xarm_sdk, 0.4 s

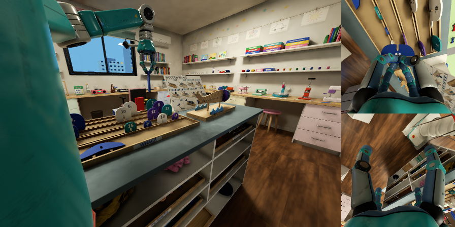R 372 -196 1179, 0 0 -100, 0 100 0, 126, tips 0 -73 123, 72 0 123, 0 72 123, -72 0 123. L 411 596 1119, 1 -1 -100, -39 92 -1, 5, tips 0 9 123, 9 0 122, 0 -10 123, -10 0 122. Base. Head 52 17. Camera 135 73 1087, 59 75 -30, 78 -62 0
right.set_servo_cartesian([371.7, -195.8, 1178.7, 179.9, -0.1, -180.0])
right.set_gripper_position(850)
right.move_thumb(0.0, -72.6, 123.2)
right.move_index(72.4, 0.0, 123.3)
right.move_middle(0.0, 72.4, 123.3)
right.move_ring(-72.4, 0.0, 123.3)
left.set_servo_cartesian([410.6, 596.2, 1119.2, -179.5, 0.1, -156.9])
left.set_gripper_position(34)
left.move_thumb(0.0, 8.6, 123.0)
left.move_index(9.4, 0.0, 122.0)
left.move_middle(0.0, -9.9, 122.6)
left.move_ring(-10.5, 0.0, 122.4)
base.move(0.0, 0.0, 0.0)
head.move(51.6, 17.3)

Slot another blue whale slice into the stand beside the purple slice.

right.set_servo_cartesian([371.5, -195.9, 1178.8, 179.9, -0.1, -180.0])
left.set_servo_cartesian([502.4, 541.6, 1139.9, -179.8, 0.4, -136.8])
left.set_gripper_position(0)
left.move_thumb(0.0, -8.5, 112.0)
left.move_index(-12.5, 0.0, 107.0)
left.move_middle(0.0, 14.5, 105.8)
left.move_ring(13.0, 0.0, 105.8)
